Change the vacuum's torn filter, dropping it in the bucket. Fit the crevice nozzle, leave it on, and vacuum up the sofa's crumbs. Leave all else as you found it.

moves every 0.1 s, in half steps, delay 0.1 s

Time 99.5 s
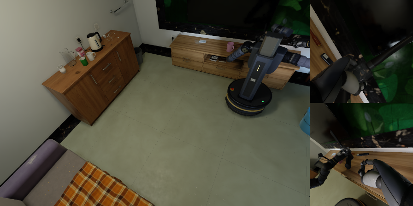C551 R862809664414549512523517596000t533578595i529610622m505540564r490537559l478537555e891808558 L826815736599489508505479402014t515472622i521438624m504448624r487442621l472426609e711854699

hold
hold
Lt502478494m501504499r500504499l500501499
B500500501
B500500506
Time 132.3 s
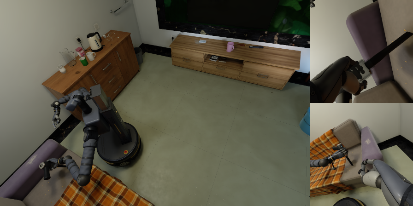C551 R205816469567549444430517431000t532578595i528610621m505540564r490537559l478537555e238807575 L202836360429524434569505428015t516472622i521437624m505447624r487443621l472429609e313809326

L448496495499494510500e458524513
L449498489499494510500
L449498487499494510500
L454498480499492508500
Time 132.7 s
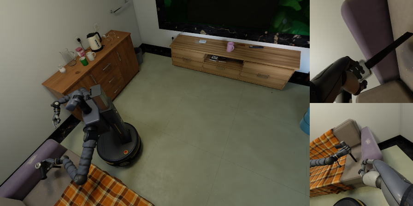C551 R205816469567549444430517431000t532578595i528610621m505540564r490537559l478537555e238808575 L191836359431518430572509431015t516472622i521437624m505447624r487443621l472429609e304815329

L461498473497490506500
L468498464497490506500m500503499r501503499
L471498458499490506500
L473498456499488506500
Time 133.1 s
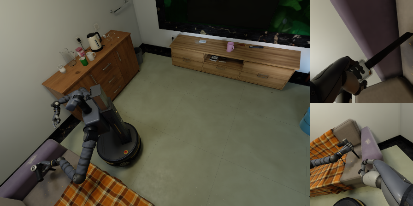C551 R205816469567549444430517431000t532578595i528610621m505540564r490537559l478537555e238808575 L182836352435513425576513437015t516472622i521437624m505447624r487443621l472429609e299818332

L479498457499488504500
L505498464498492498500
L532496472499494494500
L546496474499496492500e537474481
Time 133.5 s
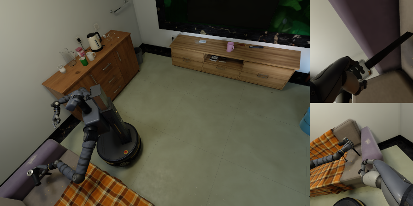C551 R204816469567549444430517431000t532578595i528610621m505540564r490537559l478537555e238808575 L182835342442512420581513443015t516472622i521437624m505447624r487443621l472429609e300817331

L548496474499496492500e537470481
L546496474501496494500e537472482
L545498476501496494500
L545498476501494494500
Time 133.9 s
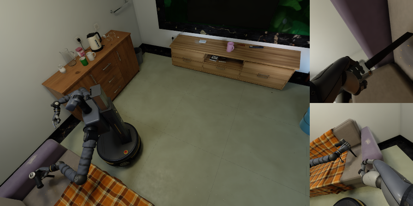C551 R205816469567549444430517431000t532578595i528610621m505540564r490537559l478537555e238808575 L191835337444515418583510445015t516472622i521437624m505447624r487443621l472429609e309811327

L538498475501494496500
L503498474500494500500
L467498476498492504500
L448500477495492505500
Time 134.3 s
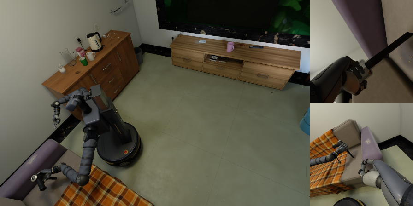C551 R205816469567549444430517431000t532578595i528610621m505540564r490537559l478537555e238808575 L194835330449515415586509450015t516472622i521437624m505447624r487443621l472429609e311811327

L448498477495494505500
L451496476497494506500
L451496476497492508500
L451500476495492509500e457518519
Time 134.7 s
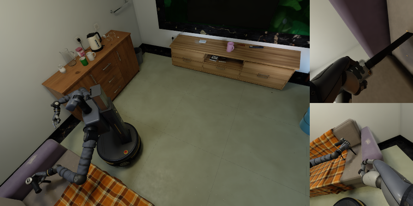C551 R205816469567549444430517431000t532578595i528610621m505540564r490537559l478537555e238808575 L184835325452510413588512454015t516472622i521437624m505447624r487443621l472429609e301816331

L453500472493492511500e455518520
L458500466494490513500e459520523
L462500463494490513500r500502500e461516523
L467502457495490511500
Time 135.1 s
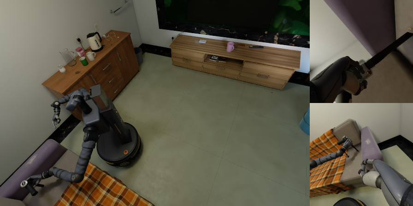C551 R205816469567549444430517431000t532578595i528610621m505540564r490537559l478537555e238808575 L174835318458502409589519459015t516472622i521437625m505447624r487443621l472429609e291820336

L478502455495490509500
L507500461498492504500r501504499
L536496468501494496500
L550494474503496492500
